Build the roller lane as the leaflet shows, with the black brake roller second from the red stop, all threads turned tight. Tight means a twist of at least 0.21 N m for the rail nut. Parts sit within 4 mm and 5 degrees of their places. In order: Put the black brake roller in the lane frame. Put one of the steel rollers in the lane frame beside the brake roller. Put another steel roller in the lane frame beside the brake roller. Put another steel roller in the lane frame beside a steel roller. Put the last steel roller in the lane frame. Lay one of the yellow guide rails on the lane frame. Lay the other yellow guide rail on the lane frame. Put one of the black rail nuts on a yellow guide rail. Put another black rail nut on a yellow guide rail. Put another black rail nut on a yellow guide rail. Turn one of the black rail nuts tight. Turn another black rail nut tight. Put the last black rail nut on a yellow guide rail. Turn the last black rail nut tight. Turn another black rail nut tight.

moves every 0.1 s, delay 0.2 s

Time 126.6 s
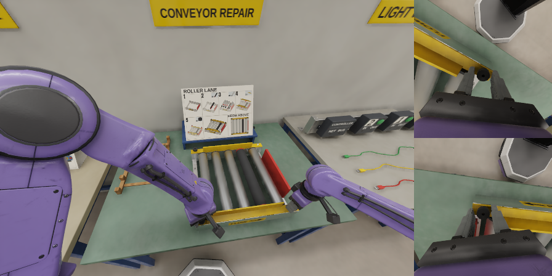C544 R590651304500600500414500449038e635579236 L496651292500600500412500453038e454523284

R499500500500438500500 L500500500500496500500
R499500500500438500500 L500500500500496500500
R500500500500438500500 L500499500500496500500
R500500500500438500500 L500499500500497500500
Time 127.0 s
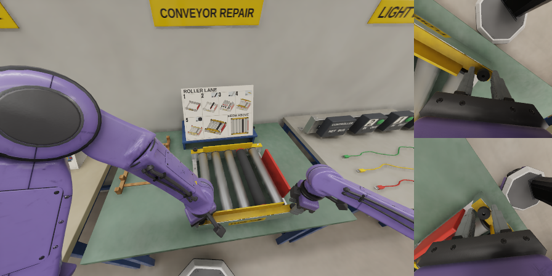C544 R590651304500600500474500404038e635579236 L496651292500600500414500449038e454523284

R500500500500438500500 L500500500500497500500
R500500500500438500500 L500500500500497500500
R500500500500438500500 L500500500500496500500
R500500500500439500500 L499500500500496500500
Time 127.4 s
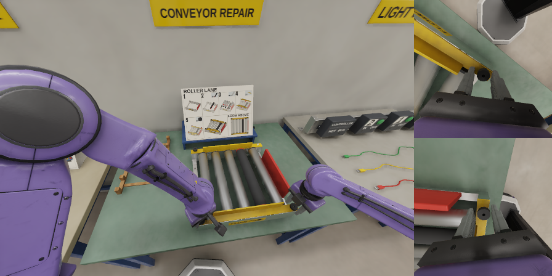C544 R590651304500600500548500413038e635579236 L496650292500600500416500445038e455523283

R500500499500439500500 L499500500500497500500
R500500499500440500500 L499500500500497500500
R500500500500447500500 L500500500500497500500
R500499500500457500500
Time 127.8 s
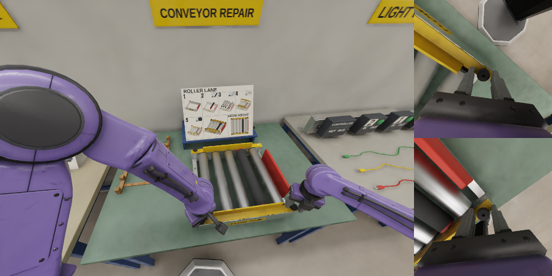C544 R590651304500600500596500470038e635579236 L496651292500600500419500442038e455522283

R500499500500470501500
R499500500500481501500 L500500500500499500500
R499500500500491500500
hold
